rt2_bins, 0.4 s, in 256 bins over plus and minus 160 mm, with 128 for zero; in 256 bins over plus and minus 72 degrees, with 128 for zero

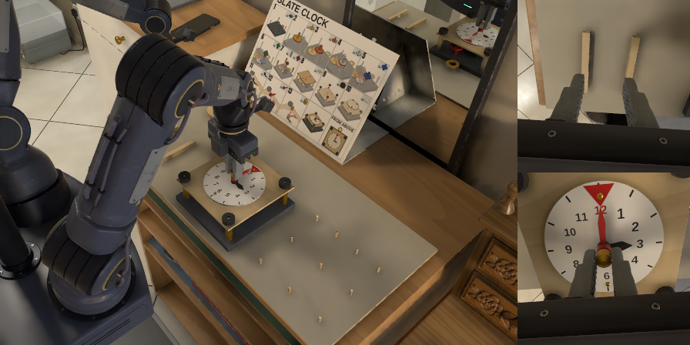R 425 -119 120, 0 0 -100, 1 -100 0, 15. L 442 161 142, 0 -1 -100, 1 -100 1, 40. Base. Camera -46 -748 914, 46 53 -71, 76 -65 1

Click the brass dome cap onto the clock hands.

0 128 128 123 128 128 128 255 128 128 128 128 128 128 163 128 128 128
